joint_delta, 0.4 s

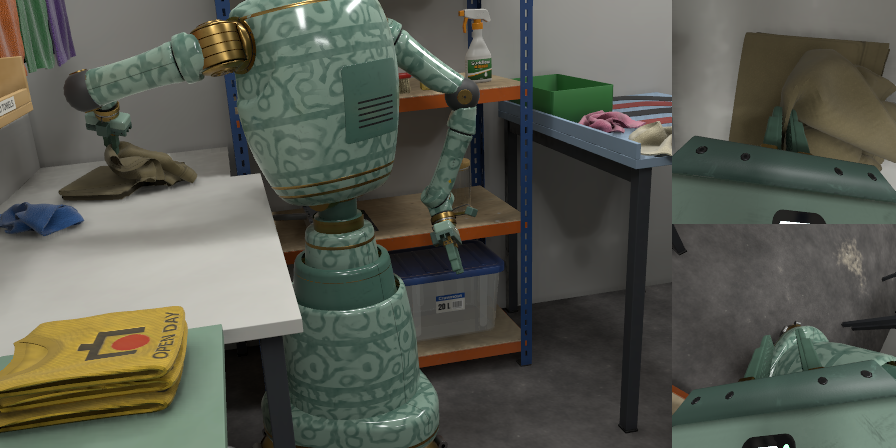R joints -39 34 -27 79 68 -55 -16, -157 -279 523, -52 34 -78, -30 79 54, 32. L joints 83 43 -80 85 89 -72 7, 640 225 887, 42 -20 -89, -78 -57 -24, 8. Torso joints 280. Base. Camera -1170 1187 1243, 67 -67 -31, -73 -68 -8

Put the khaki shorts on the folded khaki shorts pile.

L483470519385570510395497 B500500500
